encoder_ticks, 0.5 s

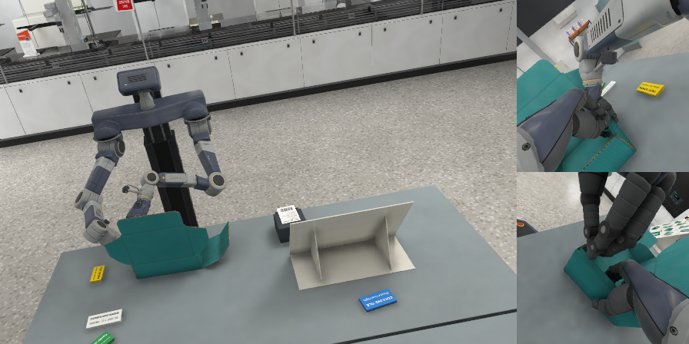R joints 22 69 -56 40 88 -91 -85, 596 -148 829, 0 0 -100, -12 99 0, 18, tips 16 27 126, 22 74 126, 6 46 117, -11 43 111, -29 63 110. L joints -3 52 -62 91 6 -71 48, 523 -148 910, 34 -17 -92, -82 42 -38, 0, tips 16 -46 122, 22 -52 126, 8 -49 124, -13 -51 122, -28 -52 109. Torso joints 503. Base. Camera 2021 159 1932, -86 13 -50, 23 96 -14
2295,2834,1415,2501,3045,1016,1080,18,16,27,126,22,74,126,6,46,117,-11,43,111,-29,63,110,2016,2642,1342,3087,2112,1241,2589,0,16,-46,122,22,-52,126,8,-49,124,-13,-51,122,-28,-52,109,503,0,0,2048

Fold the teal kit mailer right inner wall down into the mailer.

2290,2833,1416,2490,3045,1018,1073,3,14,40,124,21,73,126,4,39,112,-11,42,110,-29,63,110,2049,2594,1323,3076,2085,1295,2580,0,21,-80,100,19,-27,113,5,-40,119,-13,-51,122,-28,-52,109,503,0,0,2048
